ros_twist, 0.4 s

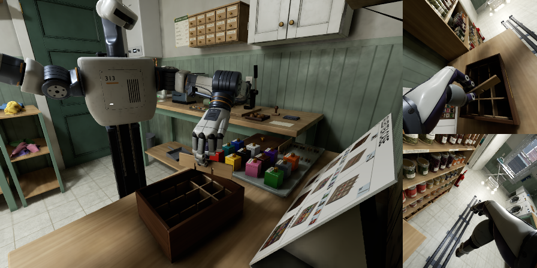R 444 -392 355, 0 0 -100, 42 -91 0, 96, tips 15 -12 123, 21 106 124, 4 106 125, -13 107 122, -28 104 102. L 588 104 151, 2 -5 -100, -54 84 -5, 1, tips 15 -38 124, 24 -54 126, 7 -54 126, -10 -41 58, -21 -41 52. Base. Camera 970 -127 376, -82 48 -32, 51 86 -1

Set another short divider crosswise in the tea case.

right_twist: {linear: {x: 0.000, y: 0.000, z: 0.000}, angular: {x: 0.00, y: 0.00, z: 0.00}}
right_gripper: {position: 0.096}
right_thumb: {thumb_x: 0.000, thumb_y: 0.000, thumb_z: 0.000}
right_index: {index_x: 0.000, index_y: 0.000, index_z: 0.000}
right_middle: {middle_x: 0.000, middle_y: 0.000, middle_z: 0.000}
right_ring: {ring_x: 0.000, ring_y: 0.000, ring_z: 0.000}
right_little: {little_x: 0.000, little_y: 0.000, little_z: 0.000}
left_twist: {linear: {x: 0.019, y: -0.101, z: -0.035}, angular: {x: 0.00, y: 0.00, z: -0.22}}
left_gripper: {position: 0.000}
left_thumb: {thumb_x: 0.000, thumb_y: 0.000, thumb_z: 0.000}
left_index: {index_x: 0.000, index_y: 0.000, index_z: 0.000}
left_middle: {middle_x: 0.000, middle_y: 0.000, middle_z: 0.000}
left_ring: {ring_x: 0.000, ring_y: 0.000, ring_z: 0.000}
left_little: {little_x: 0.000, little_y: 0.000, little_z: 0.000}
cmd_vel: {linear: {x: 0.000, y: 0.000}, angular: {z: 0.000}}
